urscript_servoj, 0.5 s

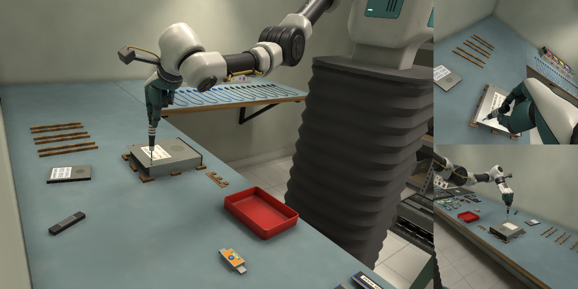R joints 50 -6 38 -42 -101 111, 576 -281 964, 3 -5 -100, -30 -95 4, 4, tips 15 33 124, 16 60 125, 7 44 67, -9 40 59, -20 38 54. Torso joints 456. Base. Camera 978 338 1226, -66 -64 -40, -72 68 9
servoj([0.8669, -0.1104, 0.6651, -0.7259, -1.7557, 1.9312])
rq_move(244)
set_thumb([0.015, 0.033, 0.124])
set_index([0.016, 0.060, 0.125])
set_middle([0.007, 0.044, 0.067])
set_ring([-0.009, 0.040, 0.059])
set_little([-0.020, 0.038, 0.054])
set_torso([0.456])
set_base([0.000, 0.000, 0.0000])

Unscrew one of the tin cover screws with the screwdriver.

servoj([0.7553, -0.1138, 0.8575, -0.7689, -1.6801, 1.7056])
rq_move(255)
set_thumb([0.016, 0.045, 0.121])
set_index([0.017, 0.049, 0.122])
set_middle([0.007, 0.044, 0.068])
set_ring([-0.009, 0.040, 0.060])
set_little([-0.020, 0.039, 0.054])
